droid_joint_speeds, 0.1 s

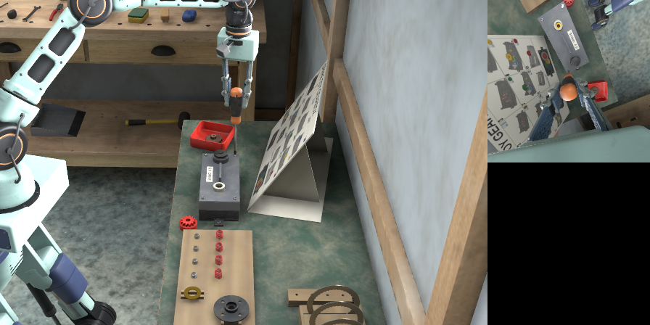R joints -61 44 -37 59 25 84 119, 478 409 245, 0 -1 -100, -100 -2 0, 32. Torso joints 366. Base. Camera 799 -1054 1051, -16 81 -56, 98 22 3

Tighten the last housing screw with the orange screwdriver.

[0.20, -0.05, 0.41, -0.06, -0.28, -0.02, -1.76, 0.84, 0.000, 0.000, 0.000, 0.00]
